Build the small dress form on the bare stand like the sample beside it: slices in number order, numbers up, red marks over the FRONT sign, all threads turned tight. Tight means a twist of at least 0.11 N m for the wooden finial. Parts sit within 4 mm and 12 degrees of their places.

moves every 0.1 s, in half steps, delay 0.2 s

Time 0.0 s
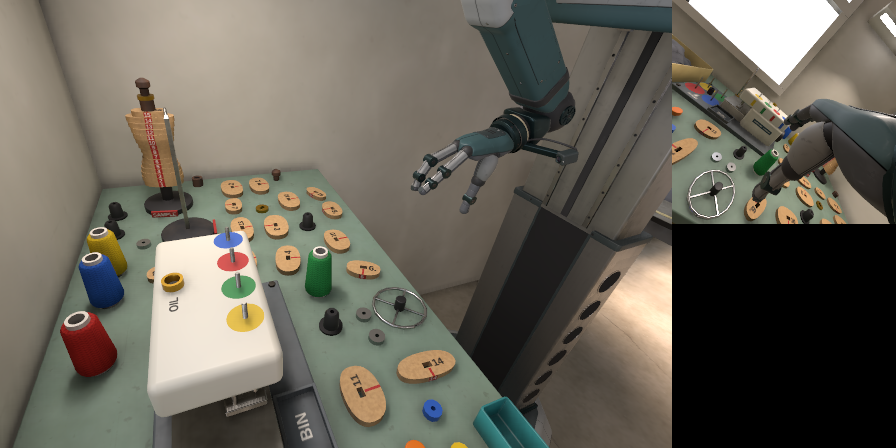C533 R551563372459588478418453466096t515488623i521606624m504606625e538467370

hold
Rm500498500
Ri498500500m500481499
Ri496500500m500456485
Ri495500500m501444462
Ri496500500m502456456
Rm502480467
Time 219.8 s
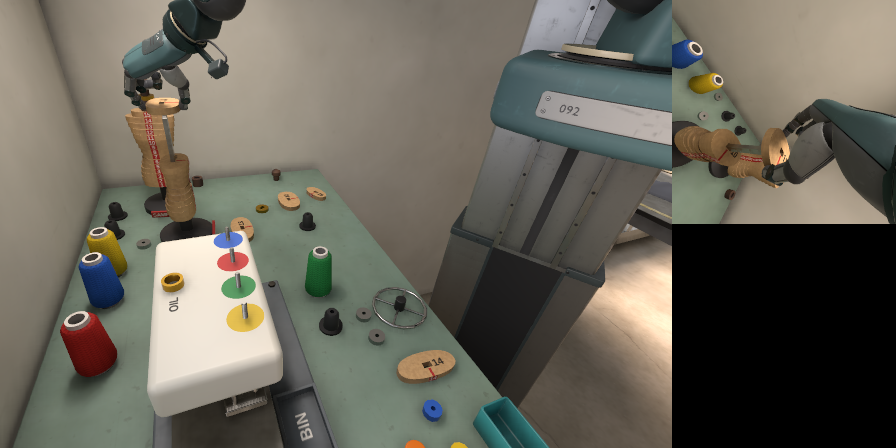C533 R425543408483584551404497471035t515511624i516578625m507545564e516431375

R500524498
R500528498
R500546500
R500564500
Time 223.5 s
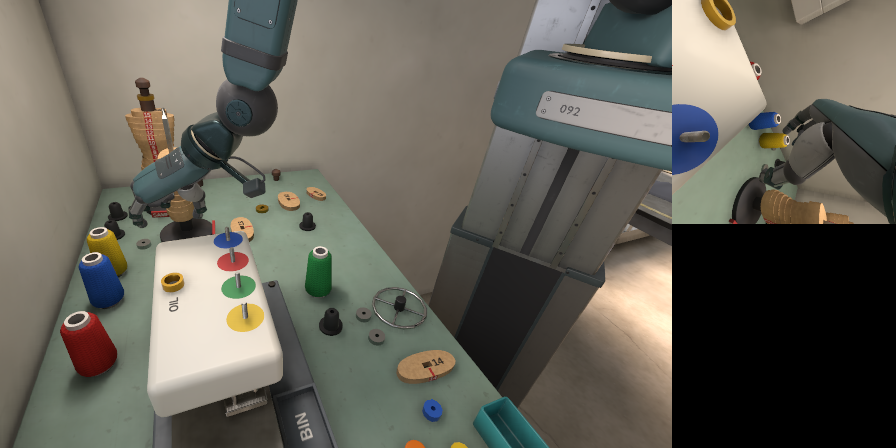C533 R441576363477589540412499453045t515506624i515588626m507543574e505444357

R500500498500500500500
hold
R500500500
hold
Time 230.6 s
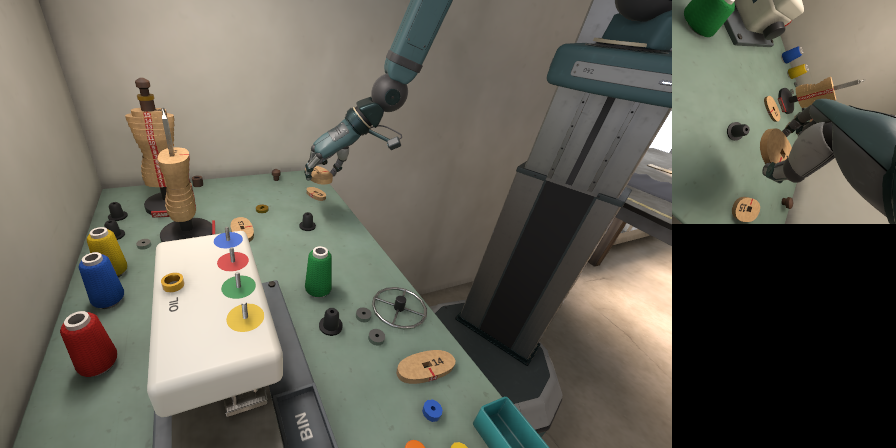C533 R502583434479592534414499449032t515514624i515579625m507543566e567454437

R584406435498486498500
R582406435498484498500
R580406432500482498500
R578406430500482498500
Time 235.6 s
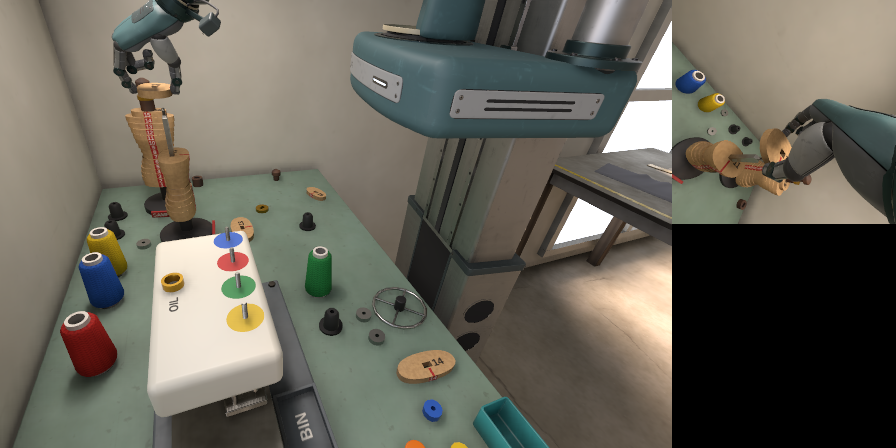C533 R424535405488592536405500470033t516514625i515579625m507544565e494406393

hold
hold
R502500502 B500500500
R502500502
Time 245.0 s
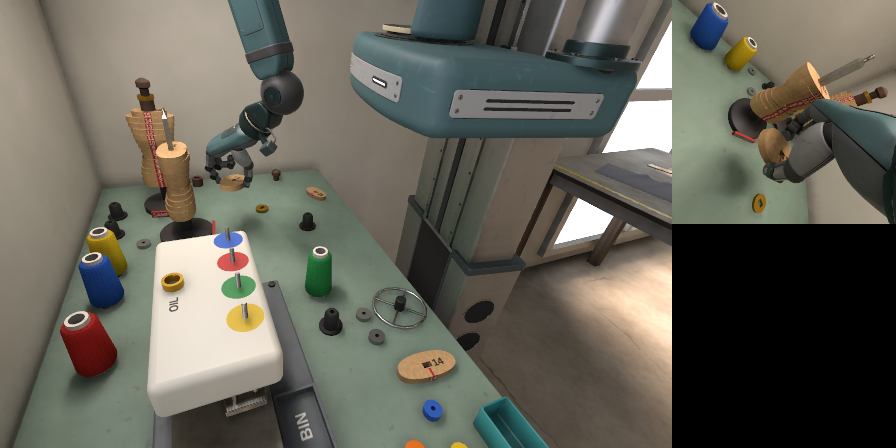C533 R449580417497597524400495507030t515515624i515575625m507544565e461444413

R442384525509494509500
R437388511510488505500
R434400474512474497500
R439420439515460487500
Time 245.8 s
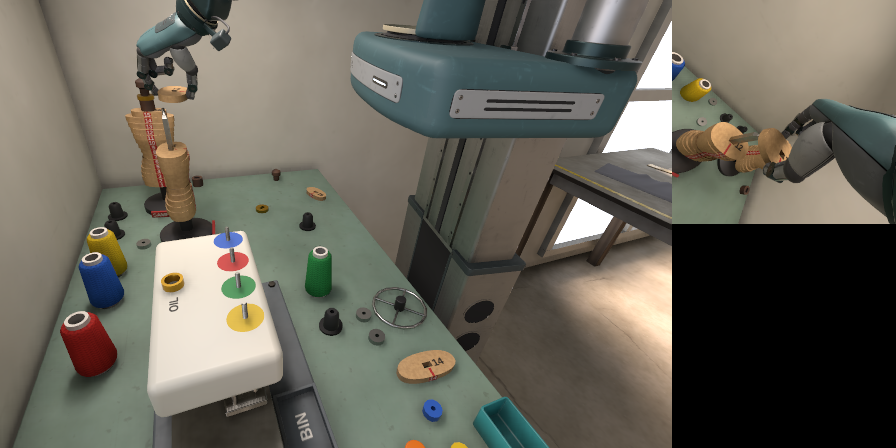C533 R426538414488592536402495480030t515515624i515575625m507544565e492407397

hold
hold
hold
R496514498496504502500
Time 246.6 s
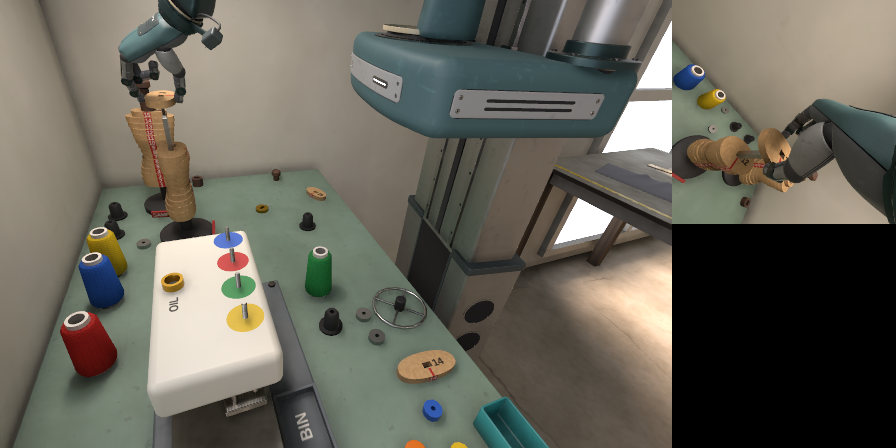C533 R424540408489593536404499472030t515515624i515575625m507544565e490408394

R502522500
R500522500
R498522500
R500530500
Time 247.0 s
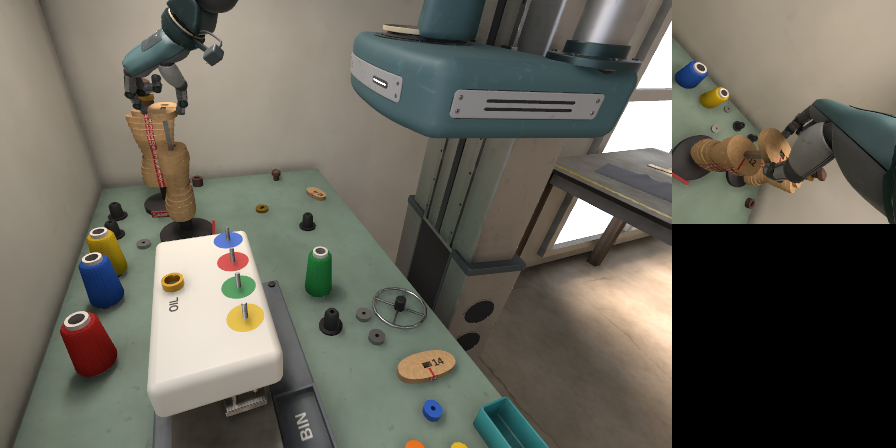C533 R424545408489593535404498473030t515515624i515575625m507544565e485412395

R500536500
R500552500
R500564500t499506500m500501499
R500554500
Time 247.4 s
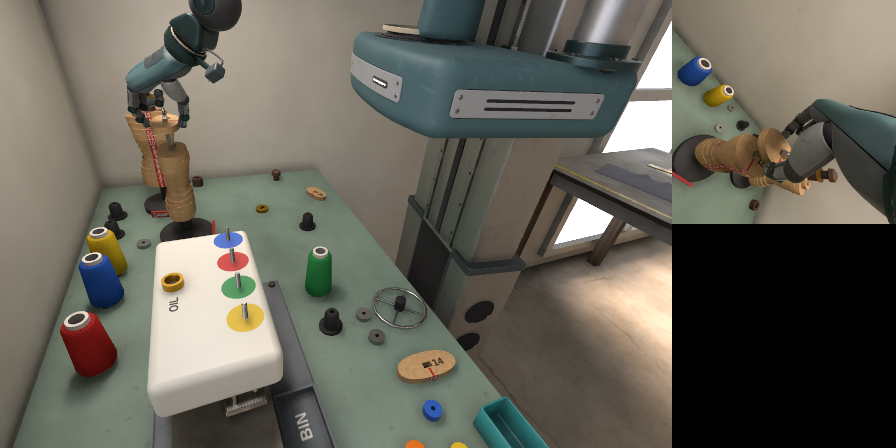C533 R424552407488593535404498473030t515515624i515575625m507544565e479416396

R500534500t499505500i501495500
R502516498t500502500i500498500m500499500
Rt501499500i500501500m500499501
R500500500t501497500i500503500
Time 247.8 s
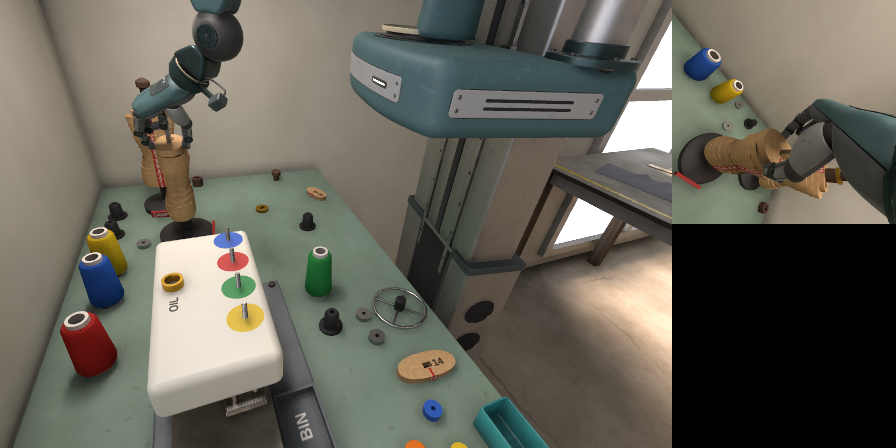C533 R424562407489593535404498473031t514514624i515575625m507545564e471425398

Rt501495500i500505500
Rt500494500i500508500m500500504
Rt500498500m500500506
Ri500504500m500500506
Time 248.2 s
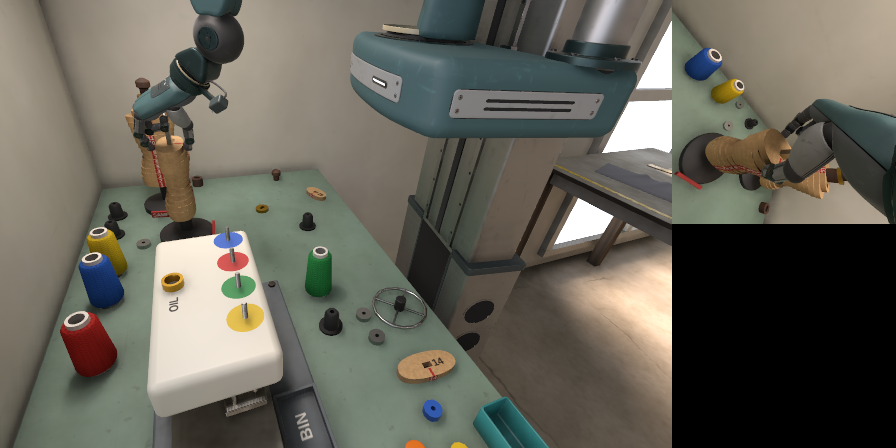C533 R424562407488593535404498473035t515511624i515579626m507544565e470425398

Rm500500505
hold
Rm500500502
Rm500500502
hold
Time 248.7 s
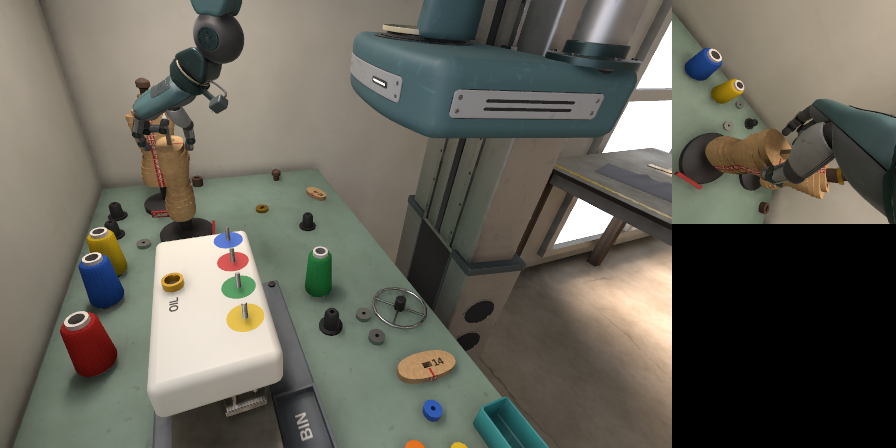C533 R424562407488593535404498473039t515510624i515584625m507543574e470425398

R500498500m499500502
R500490496500498500500
R503482492
R505480484500496500500
R506486478500494500500m500500499
R504492470502490500500t500504500i500496500m501500498
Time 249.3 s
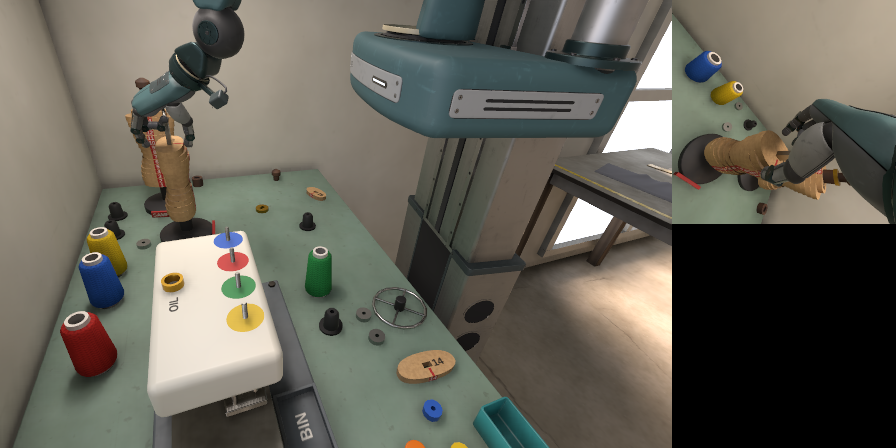C533 R425560406488593535404498472039t515510624i515584625m506543575e471423397

R505496466502488500500t500503500i500497500m501500499
R510496457502486500500t500504500i500496500m500500499
R513496445502482502500t500499500i500499500m500500501
R516492423504476502500t500499500i500501500
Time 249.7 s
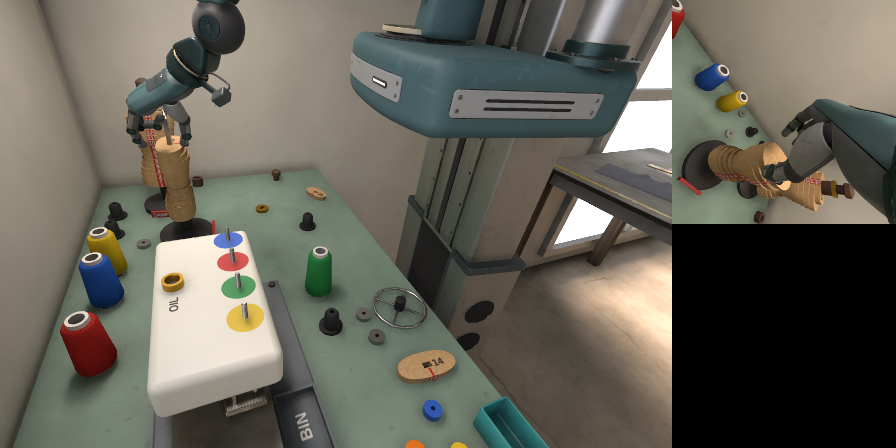C533 R426558400485592536406499465035t515512624i515581626m506543574e473421394

R520490405504470502500t500499500i500501500
R520490403504468502500
R519494415504472502500
R510496447502482502500
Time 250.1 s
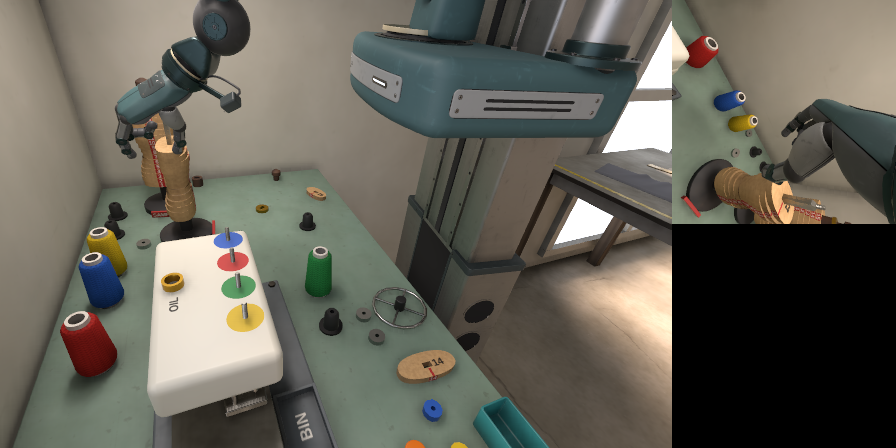C533 R429556384477591535414498448036t515512625i515581626m506543575e474420385

R504500478
R500500494
hold
B499500501
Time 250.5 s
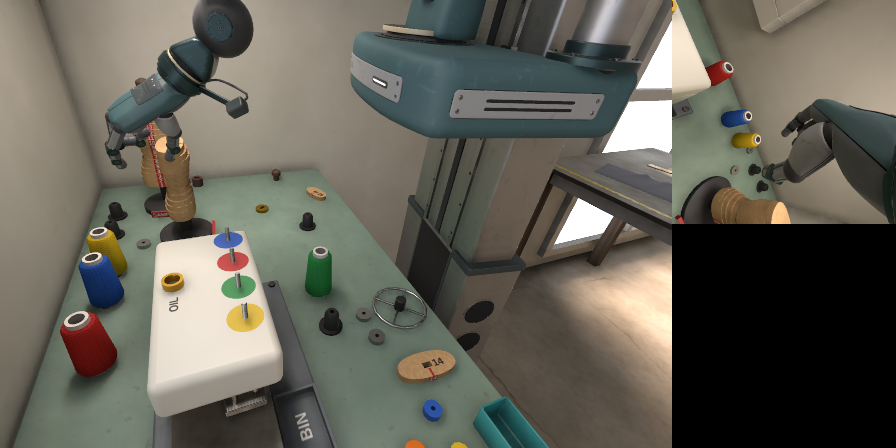C533 R431556375472590534420498439035t515512625i515581626m506543575e475419379

B491500508
B477500522
R506498500 B462499537
B450498549
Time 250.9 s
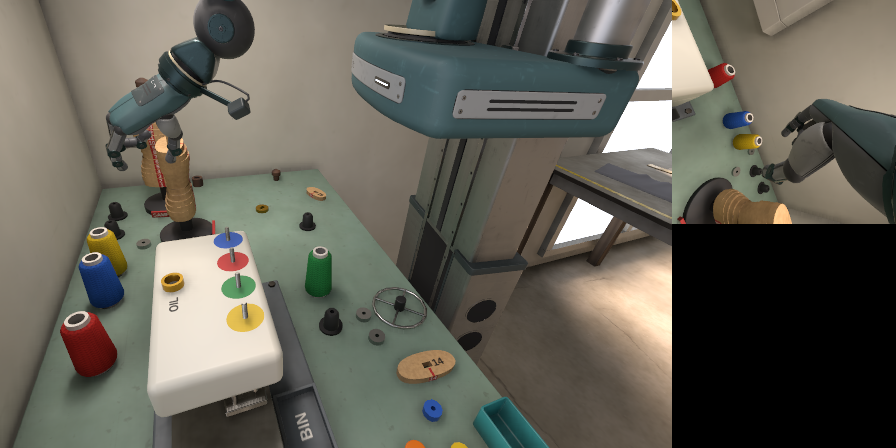C533 R432556373472590533421499438035t515512625i515581626m506543575e476419378

B444497554
R500500500 B444497553
B450498546
B461499535
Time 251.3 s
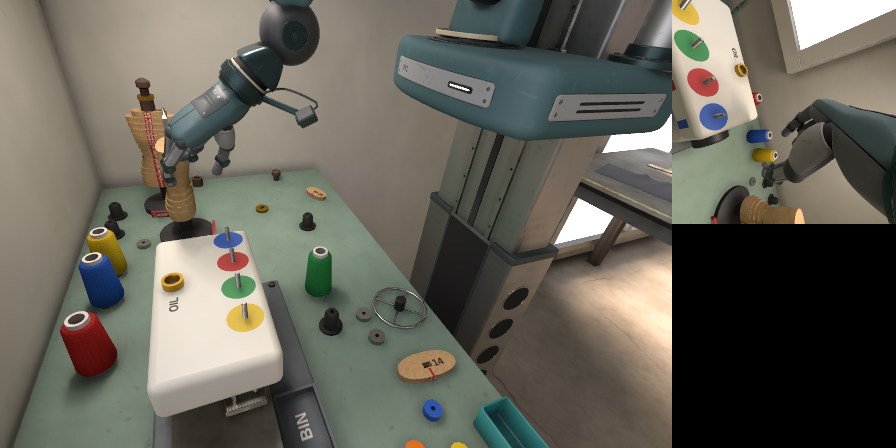C533 R457555363468590529431498428035t515512625i515581626m506543575e497419374

B477499522
R494502500 B491500512
B497500516
B496500533
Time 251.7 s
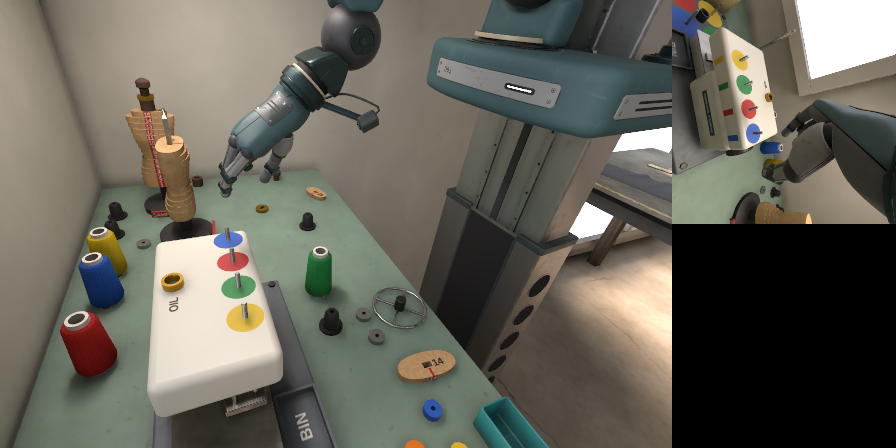C533 R474555359465590525438498422035t515512625i515581626m506543575e515419374

R504498500 B493499548
B492499550
B493499539
B497500520
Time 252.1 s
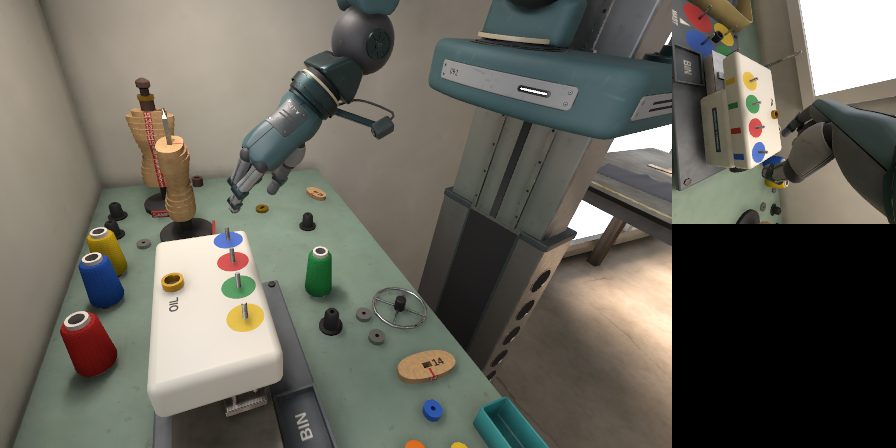C533 R480555349463590522446498416035t515512625i515581626m506543575e519419369

hold
hold
R500500500
hold
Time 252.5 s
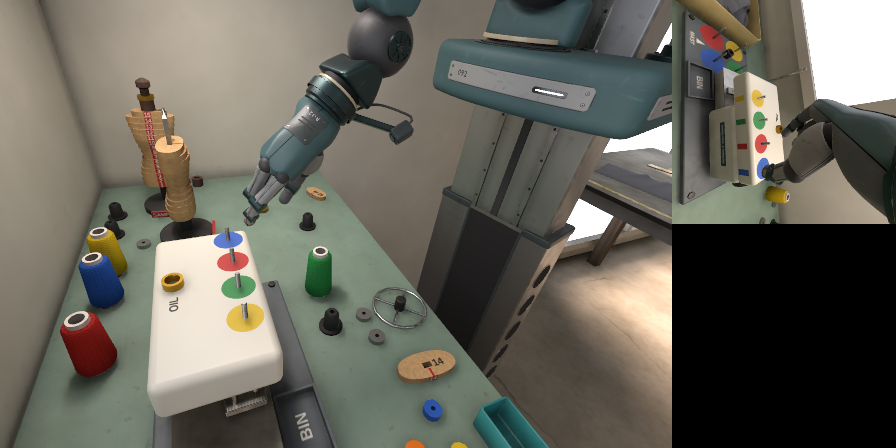C533 R484556344462590520451498413035t515512625i515581626m506543575e524419365

hold
hold
R523520492502494500500
R547542484502486502500
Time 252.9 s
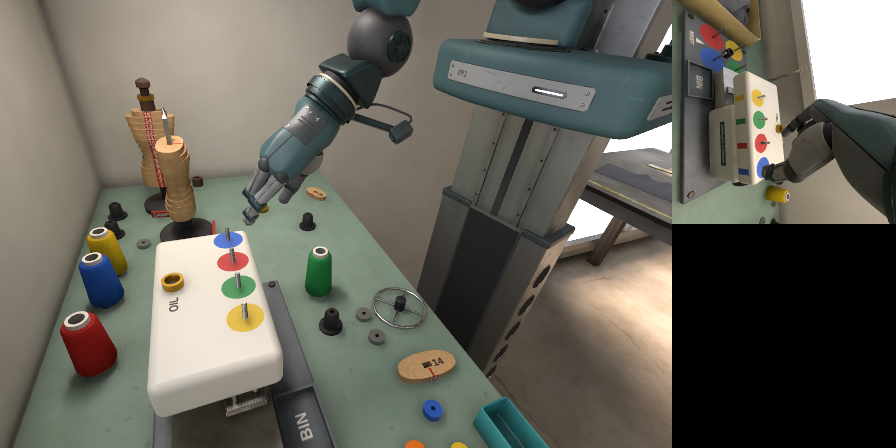C533 R484555344462590520450498413035t515512625i515581626m506543575e523419365

R572564480504478504500
R588578477504474504500
R598588480504470504500
R600592480504468504500
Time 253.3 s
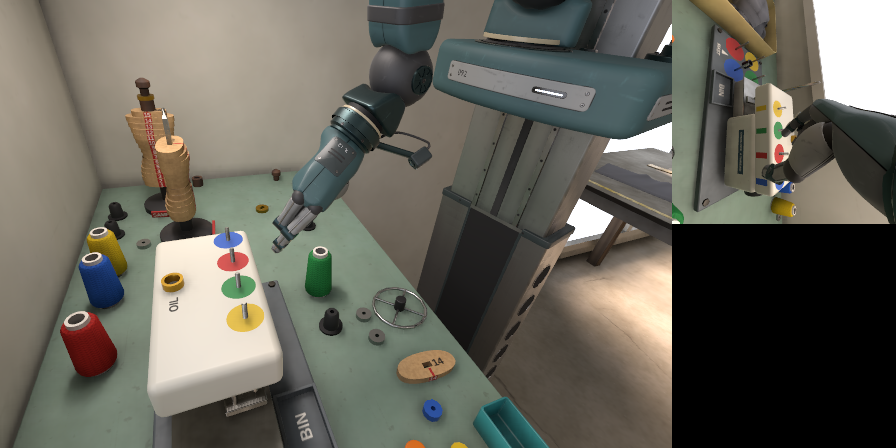C533 R495565341458589517461499408035t515512625i515581626m506543575e520427358

R602592480504466504500
R604588481502464504500
R606582481501460506500
R610578481499456508500
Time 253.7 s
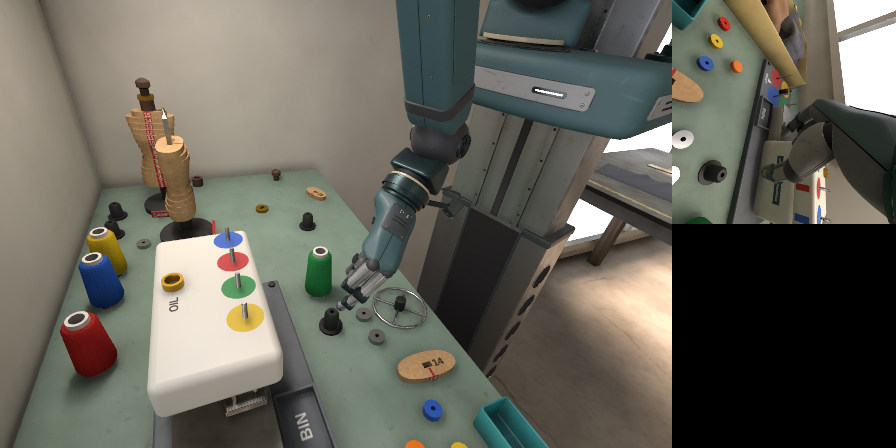C533 R515584337452587509483501401035t515512625i515581626m506543575e518451339

R614574483497454508500
R611568489498454506500
R591562495498462506500
R564552499498472504500
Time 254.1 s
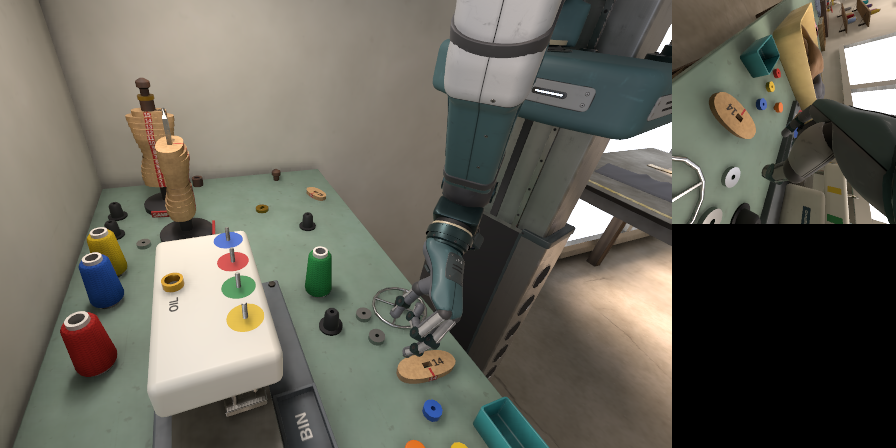C533 R537600333446584493515501401035t515512625i515581626m506543575e532478321

R534530499
R512510499
hold
R502500500500500500500
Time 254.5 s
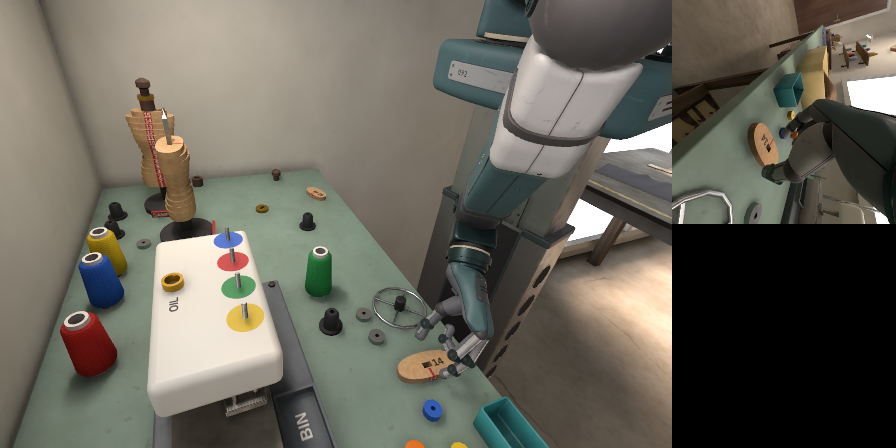C533 R548609332446583483531500405035t515512625i515581626m506543575e547493316

R502502500
R502512498
R500524498500500500500t500505500i500495500
R500528500
R500522500t500505500i500495500
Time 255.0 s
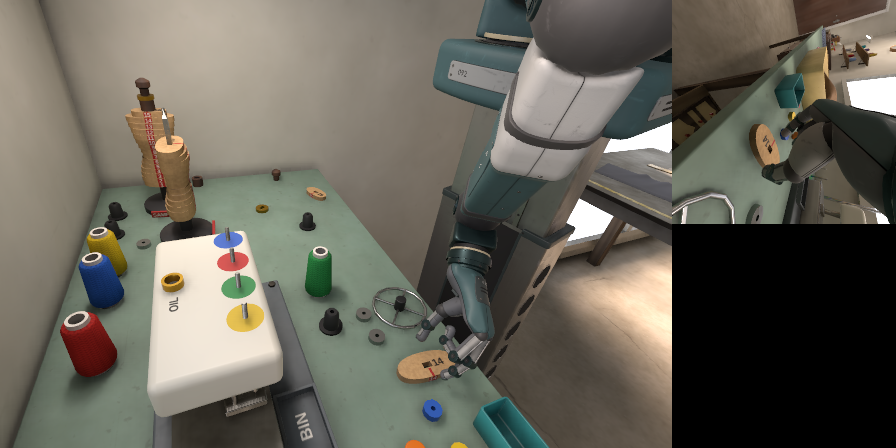C533 R549610332447583482531500405035t515512625i515581626m506543575e547495315

R500512500t500504500i500495500
Rt500504500i500494500
R500500500t500504500i500494500
Rt500500499i500499500
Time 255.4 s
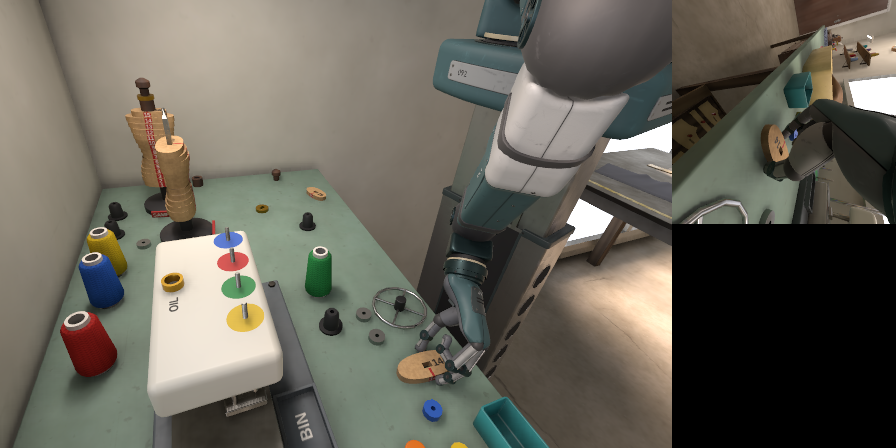C533 R549615332447583482531500405028t515517625i515576626m506543575e547499316

Rt500504499i500496499m500500499
Rt500507499i501493499m500500497
R500496500500502498500
R492474503503512492500i501493499m500500497
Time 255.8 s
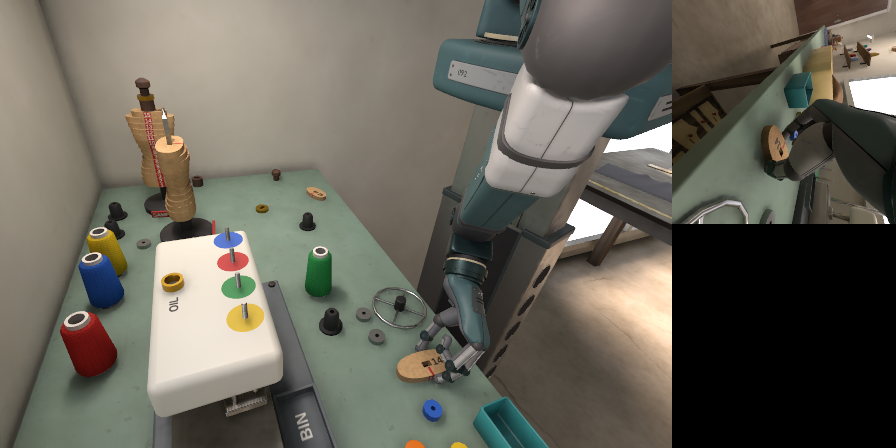C533 R549615332447583482531500405026t515518624i515573626m506543575e547499316

R479450508503524484500t501507499m500500497
R462440517506546470500m500500497
R448442524507564458500m500500497
R441446529508574454500
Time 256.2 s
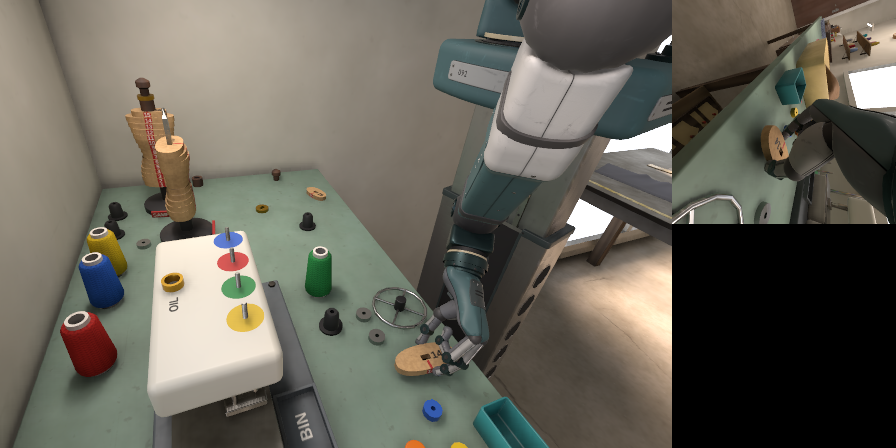C533 R547610333450586488523500403024t515519624i515572626m506544571e544492316

R441446531508576456500t500507499m500500497
R443446531505578458500
R445444532505578458500
R445442534505578460500m500501498
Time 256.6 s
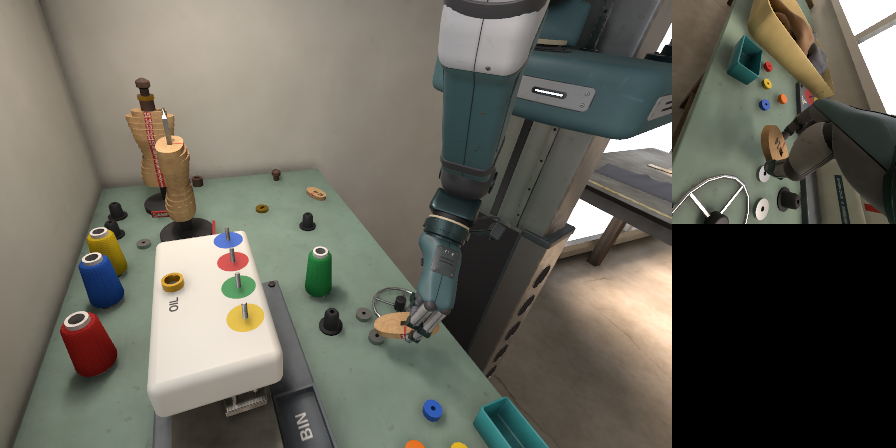C533 R537599339479597511474505404024t515519624i515572626m506544568e528469325

R443440535505580462500
R441438533507580462500
R441434533507580462500
R439430531509580465500
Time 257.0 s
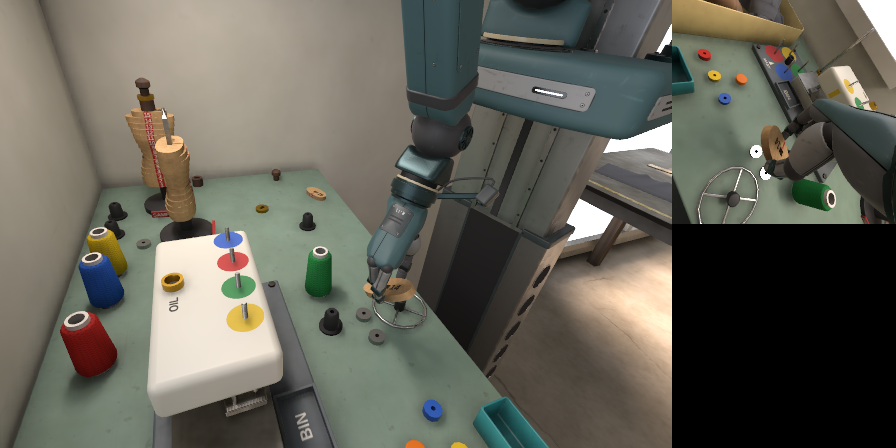C533 R528587346516598515429522433024t515519624i515572626m506544565e518445342

R439430531509580465500
R439430531511580465500
R439430531513580467500
R443430531515580467500
